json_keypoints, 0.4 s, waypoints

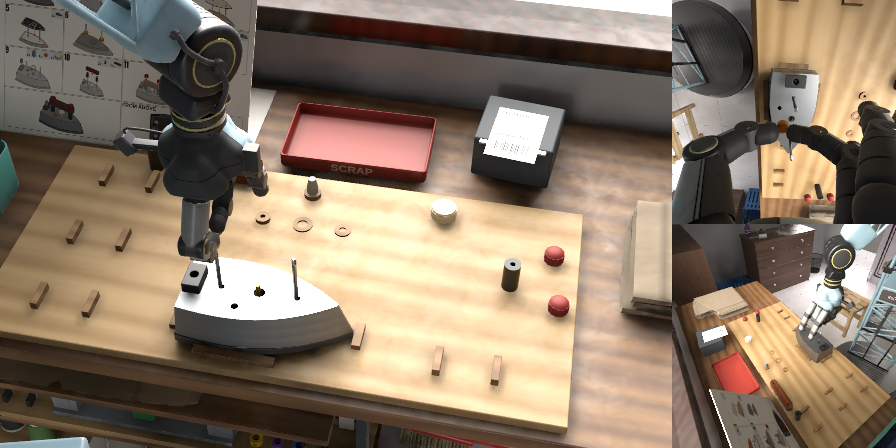R 491 -234 190, -1 1 -100, 96 -29 -1, 8, tips 0 -18 159, 30 101 174, 0 13 160, -30 101 174. Base. Camera -401 -324 1088, 71 -5 -71, -8 -100 -2
{"arm": {"points": [491.8, -234.7, 309.6, 477.7, -229.9, 189.7, 504.6, -237.9, 189.5], "thumb": [0.0, -18.4, 158.5], "index": [30.3, 101.1, 174.1], "middle": [0.0, 13.0, 160.2], "ring": [-30.3, 100.6, 174.3]}, "base": [0.0, 0.0, 0.000]}

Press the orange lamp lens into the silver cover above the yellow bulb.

{"arm": {"points": [478.3, -248.3, 257.9, 467.3, -245.7, 138.0, 486.4, -251.5, 137.8], "thumb": [0.0, -14.1, 156.1], "index": [30.3, 101.0, 174.1], "middle": [0.0, 6.6, 157.1], "ring": [-30.3, 100.5, 174.4]}, "base": [-0.3, 0.0, 0.000]}
